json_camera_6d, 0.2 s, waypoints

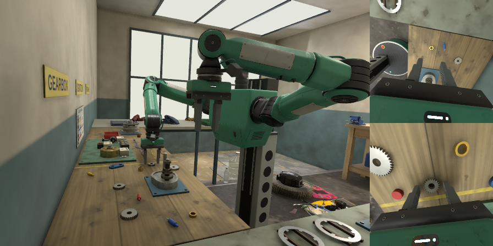R -171 197 1076, -5 99 13, -94 0 -34, 54. L 59 10 565, -4 99 13, -94 0 -35, 40. Base. Camera 360, 5 -99 -12
{"right": {"position": [-0.171, 0.197, 1.076], "rotation": [0.338, 0.137, -0.931, -0.940, -0.004, -0.341], "gripper": 0.054}, "left": {"position": [0.059, 0.010, 0.565], "rotation": [0.350, 0.136, -0.927, -0.936, 0.003, -0.353], "gripper": 0.040}, "base": [0.000, 0.000, 0.000]}

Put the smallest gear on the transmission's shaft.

{"right": {"position": [-0.172, 0.203, 1.076], "rotation": [0.338, 0.136, -0.932, -0.940, -0.005, -0.341], "gripper": 0.054}, "left": {"position": [0.059, 0.010, 0.565], "rotation": [0.350, 0.136, -0.927, -0.936, 0.004, -0.353], "gripper": 0.040}, "base": [0.000, 0.000, 0.000]}
